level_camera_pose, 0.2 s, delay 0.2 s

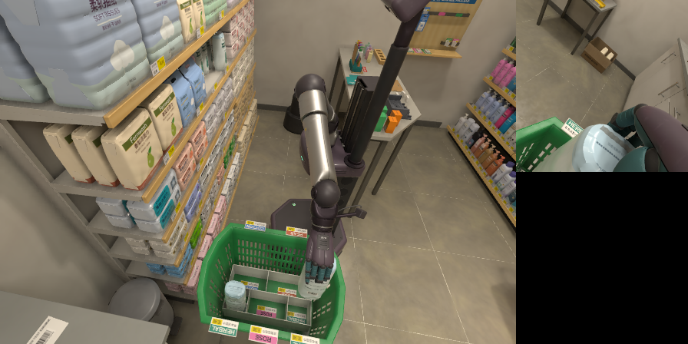R 201 713 329, 0 100 0, -10 0 -100, 49, tips 16 12 125, 21 76 125, 4 77 126, -12 71 122, -28 100 105. Base. Camera 1702, 1 69 72, 100 -2 0
R550678332500600500490500400049t500500500i500500500m500500500r500500500l500500500 B500500500

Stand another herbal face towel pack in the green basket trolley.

R549678333500600500490500400034t500505500i500498499m500498500r500498500l500496502 B497501500
